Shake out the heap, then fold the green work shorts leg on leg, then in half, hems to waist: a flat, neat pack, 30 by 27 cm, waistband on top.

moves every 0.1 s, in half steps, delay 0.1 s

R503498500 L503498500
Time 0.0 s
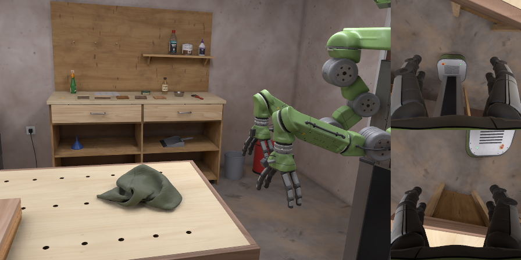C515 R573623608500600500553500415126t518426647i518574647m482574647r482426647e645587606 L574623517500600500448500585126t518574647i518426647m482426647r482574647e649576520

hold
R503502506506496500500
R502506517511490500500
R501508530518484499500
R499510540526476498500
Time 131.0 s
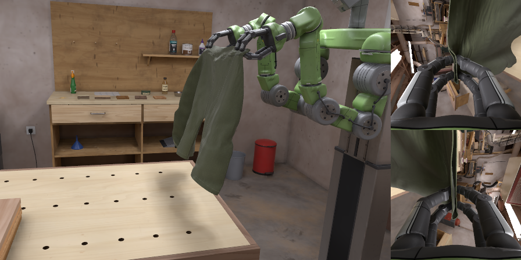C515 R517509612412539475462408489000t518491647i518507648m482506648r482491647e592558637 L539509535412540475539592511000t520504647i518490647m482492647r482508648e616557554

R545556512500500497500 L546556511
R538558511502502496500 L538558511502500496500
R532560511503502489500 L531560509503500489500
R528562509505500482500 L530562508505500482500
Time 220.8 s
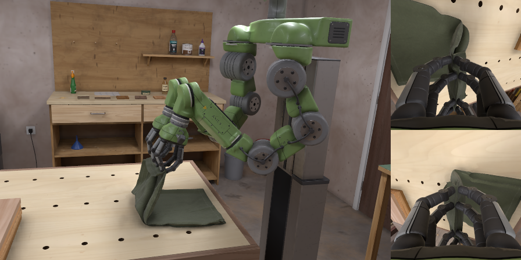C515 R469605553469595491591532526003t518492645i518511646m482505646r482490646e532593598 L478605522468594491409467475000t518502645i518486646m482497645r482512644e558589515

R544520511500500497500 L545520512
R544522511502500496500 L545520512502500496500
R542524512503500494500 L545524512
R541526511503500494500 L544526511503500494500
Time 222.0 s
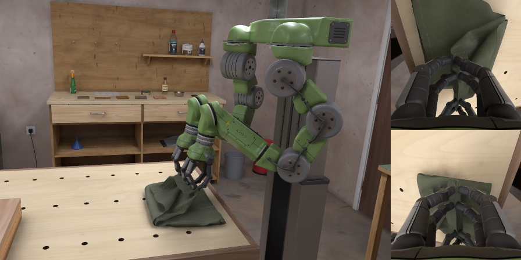C515 R494623560481598495595519526003t518492645i518511646m482505646r482490646e549598614 L504623529481598495406480474000t518502645i518486646m482497645r482512644e581593508

R517522506502500493500 L521522505502500493500
R514516503500500494500 L515516505502500496500
R508510503 L508508503502500496500
R503502503501500499500
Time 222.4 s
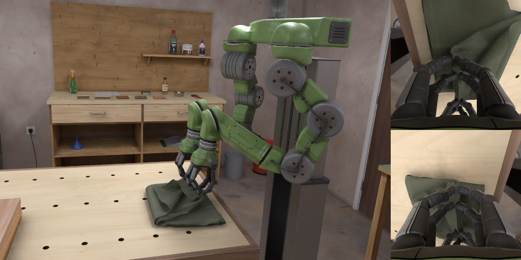C515 R497627561486599496595515527003t518492645i518511646m482505646r482490646e551598617 L508627530486599496405486473000t518502645i518486646m482497645r482512644e584593507

R500498500
hold
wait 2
R500500500 L500500500
R499502499 L499502499
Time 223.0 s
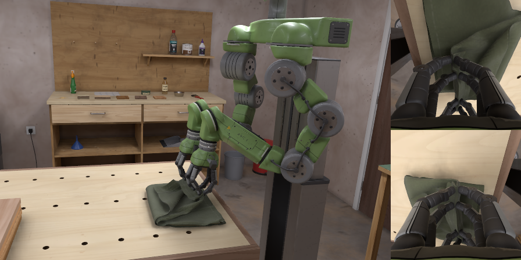C515 R497627561486599496595514527003t518492645i518511646m482505646r482490646e551598616 L508627530487599496405486473000t518502645i518486646m482497645r482512644e584592507

hold
hold
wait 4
R506504503 L506502503
R510508504500500497500 L511508503500500497500
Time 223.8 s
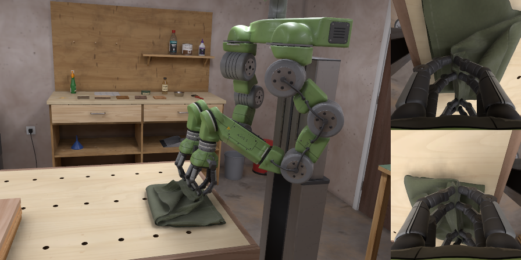C515 R497628561486599496595514527003t518492645i518511646m482505646r482490646e550598616 L508628530487599496405486473000t518502645i518486646m482497645r482512644e584593507

R515514505502500493500e507490507 L517514503502500493500e503502497
R520518503503500492500e504492504 L518518505503500492500e506498497
R520518503503500492500 L520518506503500492500
R518518505502500490500 L521518505502500490500
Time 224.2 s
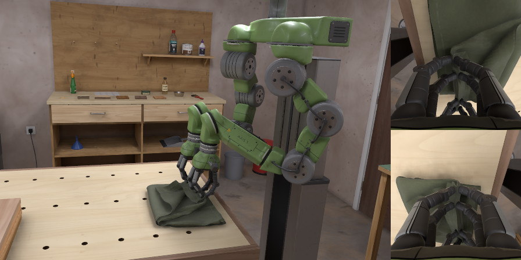C515 R500630561490599498596510527003t518492645i518511646m482505646r482490646e552597618 L511630531490599497404490473000t518502645i518486646m482497645r482512644e585593506

R515518505502500490500 L518518505502500490500
R514516503502500490500 L515516505503500492500
R511512503503500492500 L511512503503500492500
R507506504 L507508502
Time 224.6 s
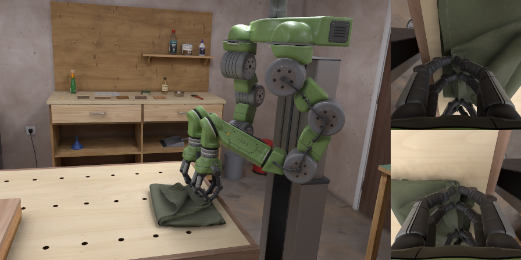C515 R503634562497600499596503527003t518493645i518511646m482505646r482490645e552597618 L515634532497600499404497473000t518502645i518486646m482497645r482512644e586592506

R503504503 L504502502
L503500500
hold
hold
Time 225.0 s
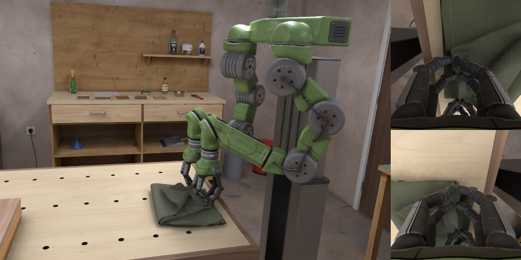C515 R504635563499600500596501527003t518493645i518511646m482505646r482490645e552597618 L516635532499600500404499473000t518502645i518486646m482497645r482512644e586592506

hold
Rt501530480m500456464r500543468 Lt500470478i500545468m500541466r500459471
Rt501517489i500470481m500471479r500529481 Lt500486490i500530483m500524483r500474486
Rt501488500i500503497m500507497r500496498 Lt500522502i500493500m500485502r500510502
Rt500467502i500529501m500534501r500470502 Lt500548502i500464501m500454502r500538503
Rt500464502i500535501m500539501r500464502 Lt500548502i500455501m500448501r500545502
Rt500473501i500531502m500533501r500463501 Lt500532499i500466500m500461499r500534500
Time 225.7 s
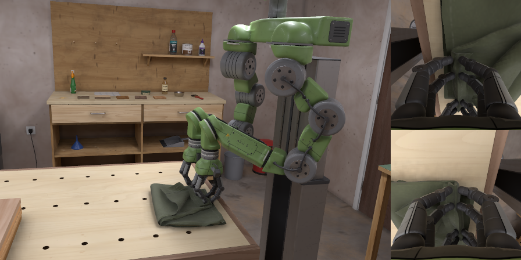C515 R504635563499600500596501527020t519480646i518516645m482513645r482485645e552597618 L516635532499600500404499473027t518523648i518480646m482483647r482521647e586592506

Rt500491500i500513500m500514500r500474498 Lt500511498i500486498m500484498r500514498
Rt500500499i500503500m500503500r500483497 Li500497499m500497499r500503499
Rt500502500i500497500m500497500r500496499
Rt500508500i500486499m500486499r500518501
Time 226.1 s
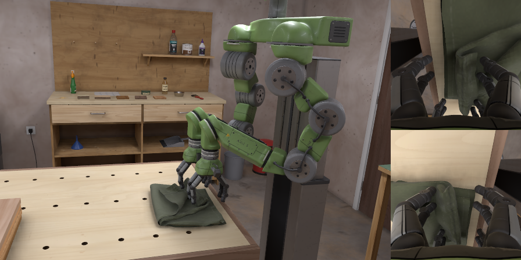C515 R504635563499600500596501527073t518455647i518544647m482544647r482447645e552597618 L516635532499600500404499473091t518553647i518447646m482446646r482553647e586592506

Rt500516498i500476496m500475496r500533498
Rt500499500i500503500m500503500r500505501
Rt500503500i500497500m500497500r500502500
Rt500508500i500490499m500491499r500506500
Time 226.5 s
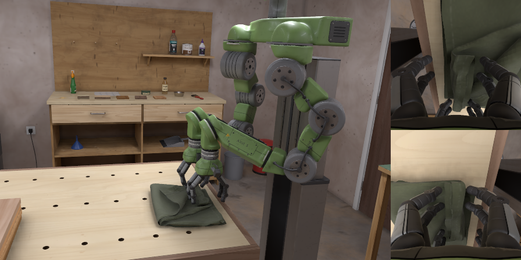C515 R504635563499600500596501527046t518466646i518529645m482528645r482468645e552597618 L516635532499600500404499473090t518553646i518447646m482447646r482553647e586592506

Rt500513498i500483497m500483497r500513498
R503498500t500507499i500491499m500491499r500508499
Rt500503500i500496500m500496500r500504500 L500498500
R503496500i500500501m500500501r500501501 L500496500
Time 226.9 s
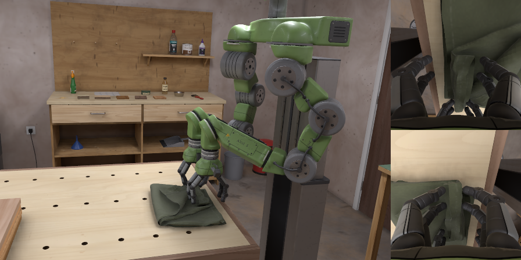C515 R504635563499600500596501527030t518474645i518520644m482519644r482473645e552597618 L516635532499600500404499473090t518553646i518447646m482447646r482553647e586592506

R501494501i500500501r500500501
R501494501m500501501 L500496500
R503494500t500500501 L500494500
R504494502i500500501
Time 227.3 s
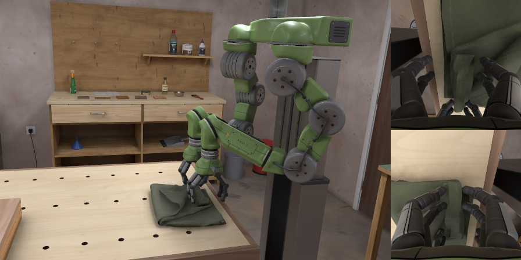C515 R504634563499600500596501527030t518475646i518521645m482520645r482472646e552596618 L515635532499600500404499473090t518553646i518447646m482447646r482553647e586591506

R504494502r500499501 L500496500
R503494500t500497501i500507501m500507501r500500501 L500496500
R503494500t500492500i500512500m500513501r500495500 L500496500
R503494500t500487500i500517500m500517501r500490500 L500496500
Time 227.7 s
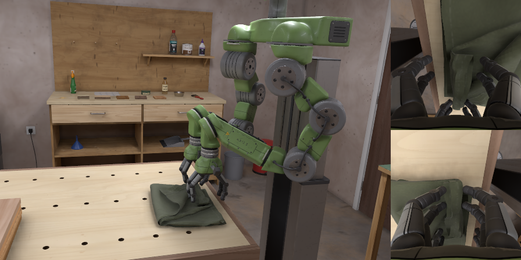C515 R505633563499600500596501527032t518474647i518522646m482521646r482472647e552595619 L515634532499600500404499473090t518553646i518447646m482447646r482553647e585591506

R503494500t500485500i500517500m500517500r500486500 L500494500
R501494501
R501494501 L500496500
R503494500 L500496500
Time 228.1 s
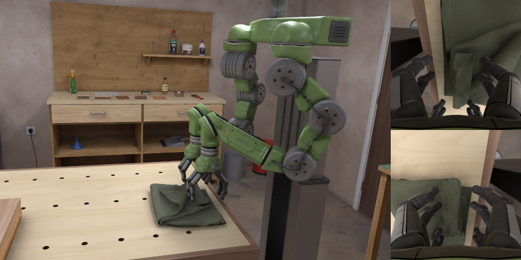C515 R505632563499600500596501527066t518458647i518540647m482540647r482460647e552595619 L515633532499600500404499473090t518553646i518447646m482447646r482553647e585591507

R503494500 L500496500
R503494500 L500496500
R504496502 L500496500
R501496501 L500496500
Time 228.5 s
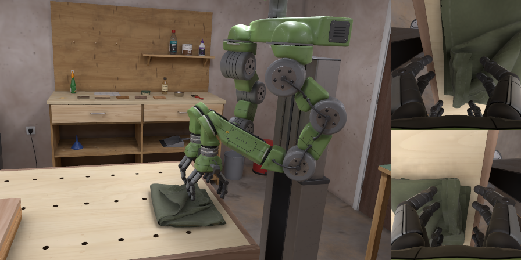C515 R506631563499600500596501527070t518457647i518543647m482542646r482457647e552594619 L515632532499600500404499473090t518553646i518447646m482447646r482553647e585590507

R501496501
hold
hold
Re503476503
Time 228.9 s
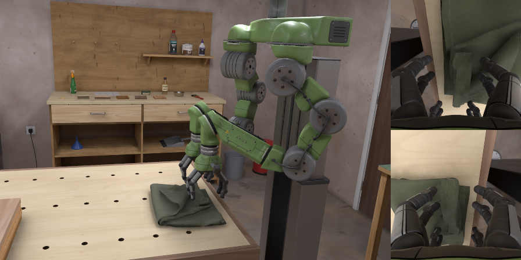C515 R506630563499600500596501527070t518457647i518543647m482542646r482457647e553593619 L515632532499600500404499473090t518553646i518447646m482447646r482553647e585590507

Re503476503
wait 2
R499502499500500497500 L500502500500500497500
R499506499500500494500 L501504501502500496500
R497510500502500493500 L503508500502500493500
R497512500503500492500e496488493 L504512502503500492500e497500503
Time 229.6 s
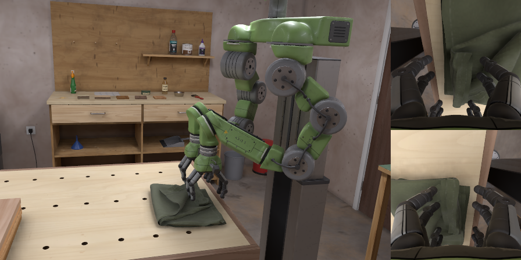C515 R506631563502600500596498527070t518457647i518543647m482542646r482457647e552593618 L515632532502600500404502473090t518553646i518447646m482447646r482553647e584590507

R500514500503500492500 L504514502503500492500
R503516500503500492500 L506516500503500492500
R503514500502500493500 L506512500502500493500
R504508502 L506508503500500494500
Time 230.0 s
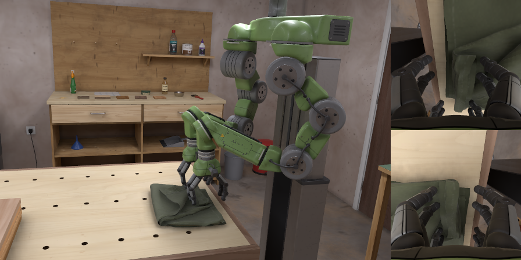C515 R506634563508600503596491527070t518457647i518543647m482542646r482457647e551591616 L516636532508600503404509473090t518553646i518447646m482447646r482553647e583590508

R507504502500500497500 L506504503
R508502503 L511500503
R513500505 L515498505501500499500
R518500505501500499500 L518498505
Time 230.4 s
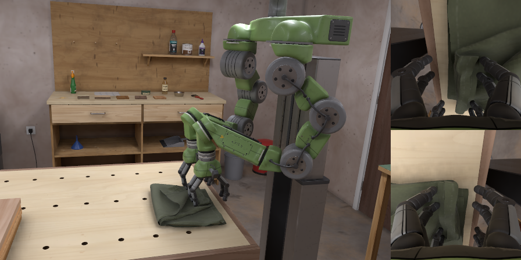C515 R508635564510599503596489527070t518457647i518543647m482542646r482457647e552591617 L518636533510599503404511473090t518553646i518447646m482447646r482553647e583589508

R520500506 L518498505500500497500
R520500506500500497500 L518500505
R518500505500500497500 L520500506501500499500
R518500505500500497500 L521498505501500499500
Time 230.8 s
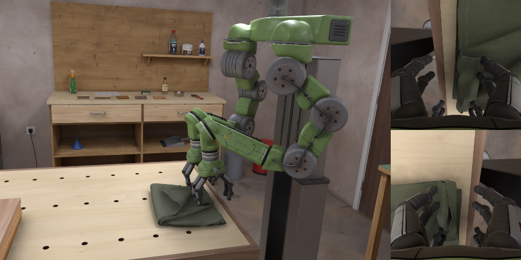C515 R511635565512599503596488527070t518457647i518543647m482542646r482457647e553591619 L522636534511599503404512473090t518553646i518447646m482447646r482553647e585588507

R518500505500500497500 L521498505500500497500
R518500505r500501500 L518498505502500496500
R518500505502500496500 L518498505
R517500506 L518500505500500497500
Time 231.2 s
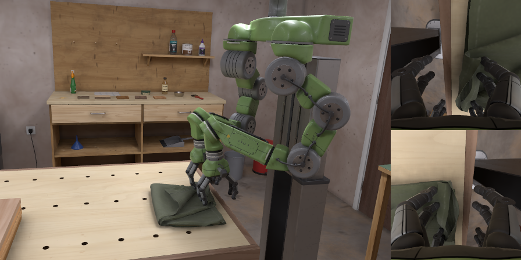C515 R515635566513599503595486527070t518457647i518543647m482542646r482457647e554590621 L526636535513599504405514473090t518553646i518447646m482447646r482553647e588587505

R513500505 L515500505
R510500502 L508500503
L504500502
hold
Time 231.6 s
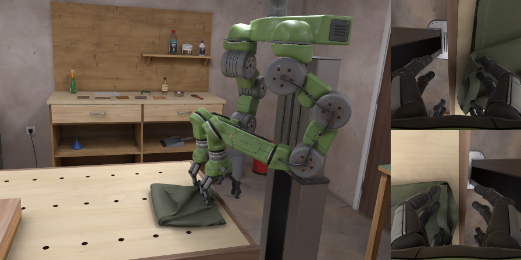C515 R518635566514599504595485527070t518457647i518543647m482542646r482457647e555589623 L528636536514599504405515473090t518553646i518447646m482447646r482553647e589586504

hold
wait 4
R504500502501500499500 L504500502
R508500503 L510498502501500499500
R514500503500500497500 L514498503
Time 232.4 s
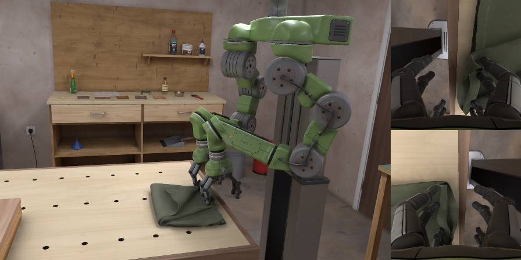C515 R518635566515599504595485527070t518457647i518543647m482542646r482457647e555589623 L529636536514599504405515473090t518553646i518447646m482447646r482553647e589586504

R518500505 L515498505500500497500
R520500506500500497500 L518500505500500497500
R520500506t500501499 L520500506
R520500506500500497500 L520498506502500496500
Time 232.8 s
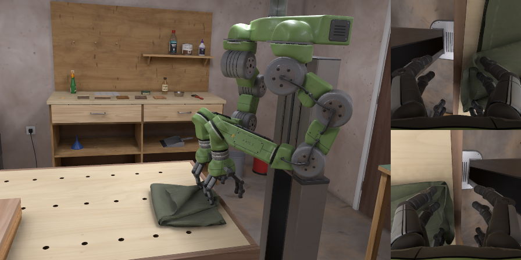C515 R521635567516599504595483527070t518456647i518543647m482542646r482457647e556588625 L532636537516599504405517473090t518553646i518447646m482447646r482553647e591585502

R520500506 L520498506
R520500506502500496500t500501500 L521500505
R521502505 L521500505501500499500e509504489
R521500505e502492514 L520498506e507508490
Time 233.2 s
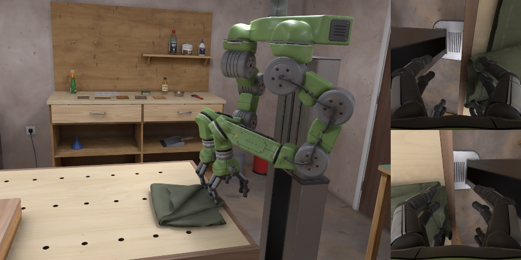C515 R525635569518598505595481527070t518457646i518543647m482542646r482457647e557587628 L536635538518598505405518474091t518554646i518447646m482447646r482553647e593584500

R520500506501500499500e504490516 L520500506500500497500t500499500e504506490
R517498506e503490511 L518498505e503502492
R514496503t500499500 L515494505500500497500
R513488502 L513488505
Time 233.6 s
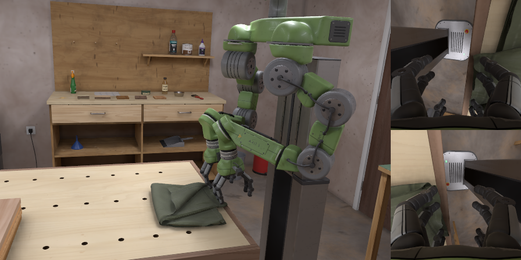C515 R530635570519598506594480527069t518458646i518543647m482542646r482457647e558585631 L541635539519598505406519474090t518553646i518447646m482447646r482553647e594585498

R511482503 L510482502
R506480503 L506480500
R501480501 L503480500500500503500
R500480500499500501500 L499480501
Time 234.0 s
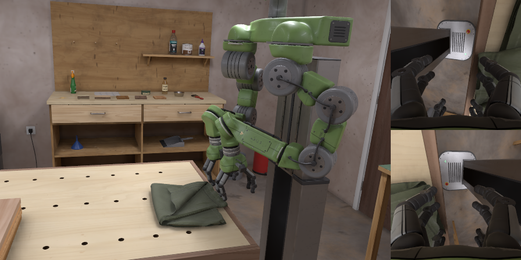C515 R532632570519598506594480527070t518457646i518543647m482542646r482457647e558583633 L543632540520598505406520474090t518553646i518447646m482447646r482553647e595583496

R499482499 L499480501500500503500
R499484499500500503500 L497482500
R497484500500500503500 L497484500499500501500
R497486500 L497488500499500501500
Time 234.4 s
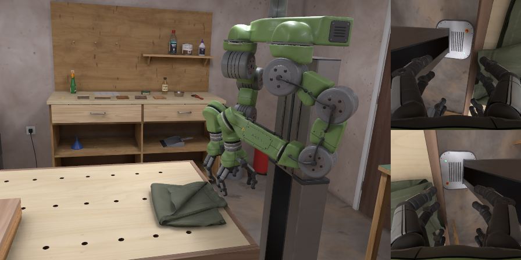C515 R532628570517598505595482527070t518457646i518543647m482542646r482457647e558582633 L543627540517598505405518474090t518553646i518447646m482447646r482553647e595583496

R496490498499500501500 L497490500
hold
hold
hold
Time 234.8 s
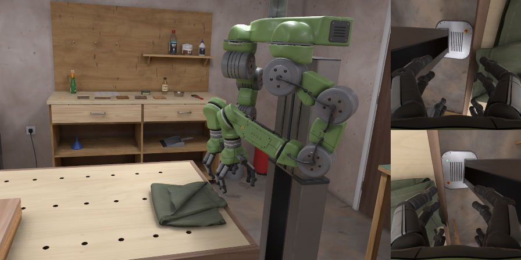C515 R531626570516599504595483527070t518457646i518543647m482542646r482457647e558582632 L542625540517599505405517474090t518553646i518447646m482447646r482553647e594583496

B497501500
B486503502
B471506503
B459509504
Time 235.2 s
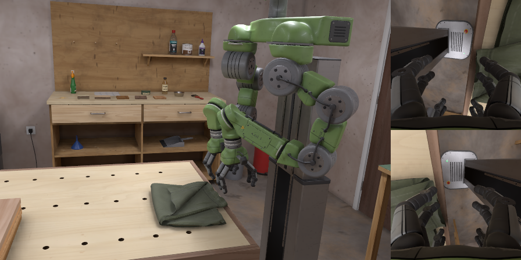C515 R532626570517598504595483527070t518457646i518543647m482542646r482457647e560582632 L543626540517598505405518473090t518553646i518447646m482447646r482553647e596583496

B451511505
L516498499500500503500 B450510506
B455509505
L492502500 B466507503
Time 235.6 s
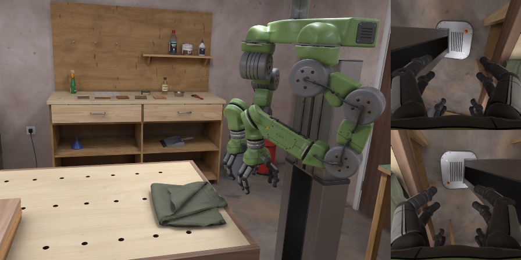C515 R554626570516599505594483528070t518457646i518543647m482542646r482457647e579582634 L566625540516599505406517472090t518553646i518447646m482447646r482553647e618583497

R486502500 B481505502
hold
hold
hold
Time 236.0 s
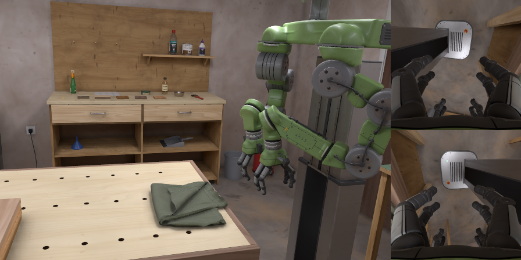C515 R564626570516599505594484529070t518457646i518543647m482542646r482457647e588582633 L576625540516599505406516471090t518553646i518447646m482447646r482553647e628583498

hold
hold
hold
hold
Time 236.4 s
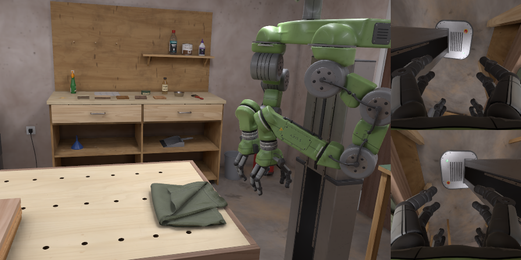C515 R562626570516599505594483529070t518457646i518543647m482542646r482457647e588582633 L574626540516599505406517471090t518553646i518447646m482447646r482553647e627583498

hold
hold
hold
R487498501500502500500t500495500i500505500m500505500r500495500 L487498493499500501500t500505500i500495500m500495500r500505500
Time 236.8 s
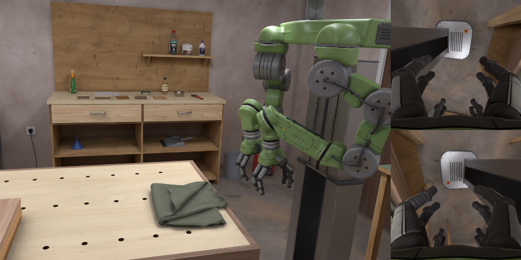C515 R563626570516599505594483529070t518457646i518543647m482542646r482457647e588582633 L575625540516599505406517471090t518553646i518447646m482447646r482553647e628583498

R479496501499506501500t500490500i500511500m500511500r500489500 L478498482498500504500t500510500i500490500m500490500r500510500
R469494502500508503500t500485500i500515500m500516500r500485500 L468496475500500506500t500512500i500485500m500485500r500515500
R460494502500508503500t500484501i500517500m500518500r500483500 L460494469498502507500t500513501i500484500m500483500r500516500
R455494502500510503500t500485501i500518500m500518500r500482500 L453494465497502508500t500508501
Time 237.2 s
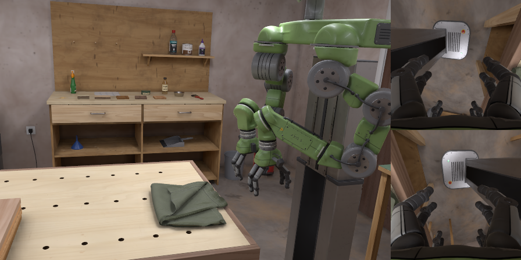C515 R559625571516599504595484526089t518447646i518552647m482552647r482448647e589582631 L570625537514599505405515471109t518562646i518437647m482437647r482563647e628583501

R450494500501512504500t500487501i500516500m500516500r500484500 L449496463497500508500t500507500m500495500
R448494500500512506500t500492500r500490499 L447494462497500508500
R449494499500512506500t500493499 L449494461496502510500
R452494496498512504500t500497499i500501500 L450494459496502510500t500501500
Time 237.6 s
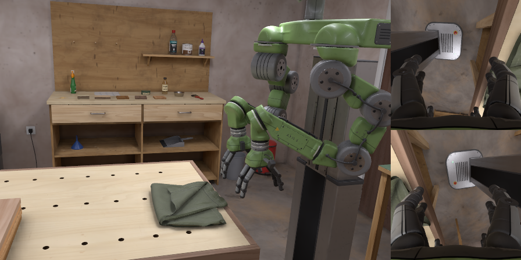C515 R548624571514599503597486518126t518429647i518573647m482574647r482427647e589582625 L559624529508600503405509472126t518573647i518426646m482426646r482574647e625584508

R453494495500512503500 L450494459497500508500
R452494493501512504500 L450494459497500508500
R452494490500512506500 L450494459496500510500e470508515
R454496489500512506500e478500477 L450494459496502510500e471506511
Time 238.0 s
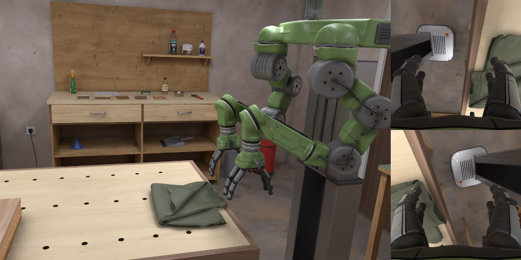C515 R537623569512599501599488509126t518426646i518574647m482574647r482426646e585582618 L548623520502600501404503472126t518574647i518426646m482426646r482574647e619587512

R456496486498512504500e475498477 L451492461497502508500e467504509
R459496483498512504500e472500477 L453492459497500508500e466498508
R458498482498512504500 L452494458498500507500
R458500479500512503500 L452494458498500507500
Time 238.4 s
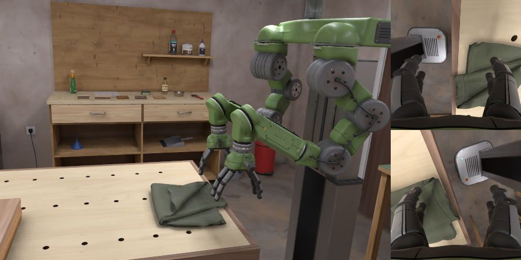C515 R527622566509600500600491500126t518426646i518574647m482574647r482426646e579581613 L537622511496600499404496473126t518574647i518426646m482426646r482574647e611587514

R458500476499512499500 L450494456497500506500
R457498472499514496500 L450492456497500506500
R455498471499514496500 L453492456497500506500
R453498471497514494500 L456492456497500506500
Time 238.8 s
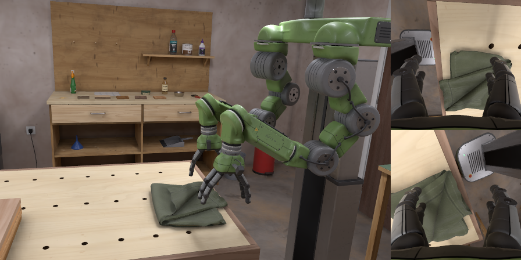C515 R518622561510599499599490490126t518426646i518574647m482574647r482426646e571581606 L526620501493600498404493473126t518574647i518426646m482426646r482574647e601588514

R453498471497514494500 L457492455498500507500
R454498469497514494500 L457492455498498507500
R455500471499514496500 L460492455497498506500
R457500472499514496500 L462490454497500506500
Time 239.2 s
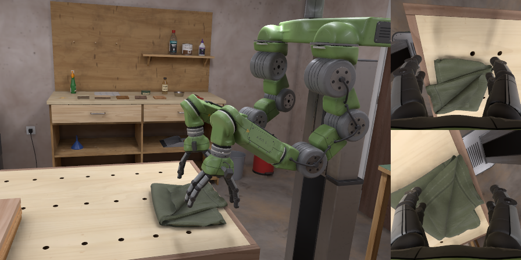C515 R508622554515599496597484480126t518426646i518574647m482574647r482426646e560578599 L516619491489599497404489473126t518574647i518426646m482426646r482574647e591589511

R458498473497514494500 L463492452
R461498476497514494500 L467492451498500504500
R465498478497514494500 L470490448497500506500
R472500482499516496500 L475490444497500506500
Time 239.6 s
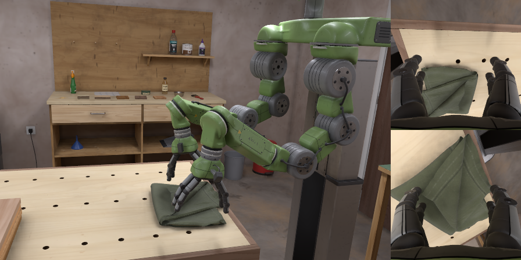C515 R498622548520598494593479470126t518426646i518574647m482574647r482426646e550576593 L508618480486599496405486473126t518574647i518426646m482426646r482574647e582589507

R476502487497514494500 L476492443500500506500
R477510497495508491500 L479490440498500504500
R479522507495504489500 L482490440497500506500
R484530510495502489500 L483492444
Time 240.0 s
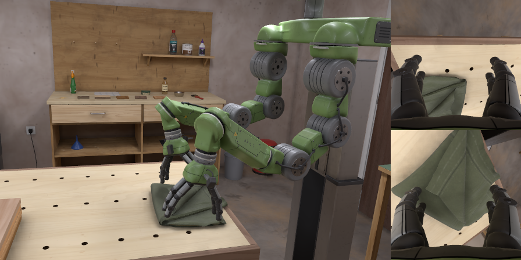C515 R492623545525596490589473462126t518426646i518574647m482574647r482426646e543574590 L502616467483599496405483473126t518574647i518426646m482426646r482574647e575588501

R493530507495500491500 L486492453498500504500
R500526506 L491492462
R504520502499500499500 L496494473
R506510500 L499496487
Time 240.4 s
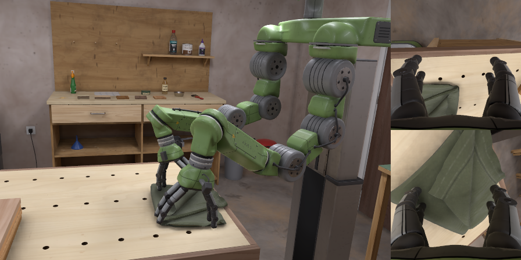C515 R490630546531594487586466463126t518426646i518574647m482574647r482426646e539576590 L498615456481598495406480474126t518574647i518426646m482426646r482574647e570586495

R504502502
hold
L503498503
Rr500500501
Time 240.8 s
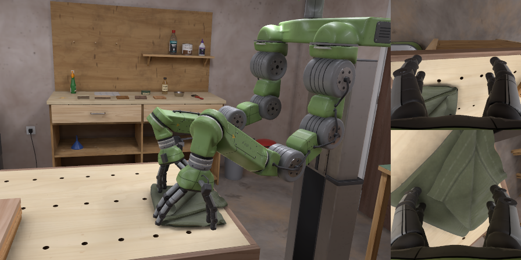C515 R490631546531594487586466463126t518426646i518574647m482574647r482426646e539577590 L498615454481598495406480474126t518574647i518426646m482426646r482574647e570586494

hold
R503498503 L503498503
hold
L503496503
R503500503
hold
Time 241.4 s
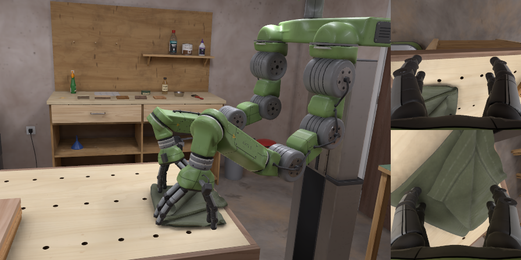C515 R490631546531594487586466463126t518426646i518574647m482574647r482426647e539577590 L498614455481598495406480474126t518574647i518426646m482426646r482574647e570586494

hold
hold
hold
Rr500501499
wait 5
Rr500499501
hold
R504498502
